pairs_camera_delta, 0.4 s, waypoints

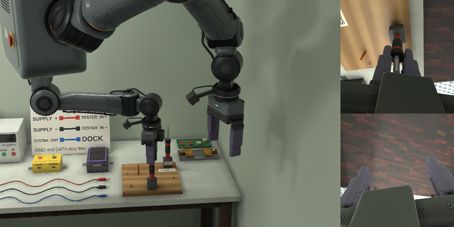R 137 76 1290, 0 93 36, 44 33 -84, 94. L -67 164 1828, 0 93 36, -24 35 -90, 21. Base. Camera 948, 0 -93 -36

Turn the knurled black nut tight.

R: position x=+0 y=+0 z=+0 | L: position x=+0 y=+0 z=+0 rotation rx=-0.2 ry=+23.7 rz=+9.4 grip=-5 | base forward=+0 left=+0 turn_left=+0.0
